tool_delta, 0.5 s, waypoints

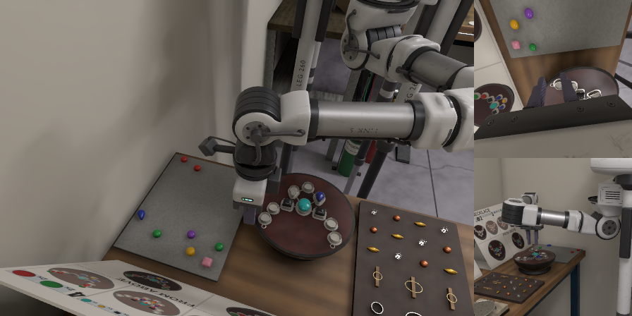R 31 485 344, 0 100 1, 21 -1 98, 29. Camera 590, 1 71 71, 100 -1 0

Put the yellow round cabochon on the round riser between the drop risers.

R600445546501501428499
